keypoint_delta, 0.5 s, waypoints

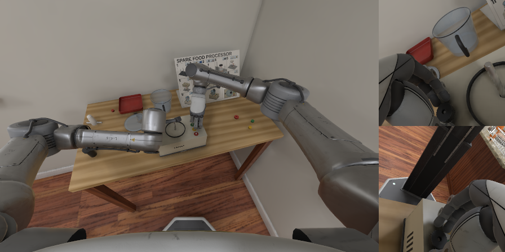R 49 566 467, 0 100 -1, -19 -1 -98, 33, tips 14 26 135, 25 75 135, 7 76 135, -11 43 71. L -151 566 413, -1 100 1, 45 2 -89, 33, tips 15 -26 134, 26 -75 135, 7 -76 135, -11 -44 71. Base. Head 0 52. Camera 687, 0 79 62, 100 0 0

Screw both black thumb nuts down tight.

R500501500499500487501500513t502510498i500496499m500495499r500500500 L500500501494500506505501491t501498500i500505500m500505500r500500500 B500500500
